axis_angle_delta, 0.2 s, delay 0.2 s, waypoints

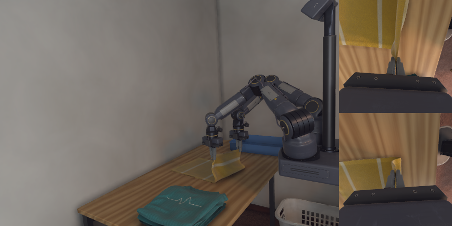R 479 -94 892, 0 0 -100, -99 10 0, 4. L 513 168 911, 0 0 -100, -99 10 0, 3. Base. Camera -250 1420 1404, 64 -75 -15, -77 -64 -8

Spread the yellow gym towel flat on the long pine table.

right position: -2.9 -0.5 0.0; rotation: -0.13 0.06 -0.99 2.1; gripper: 0.0
left position: -3.4 -0.4 0.0; rotation: 0.01 0.06 -1.00 2.0; gripper: 0.1
base: 2.7 1.0 -0.8
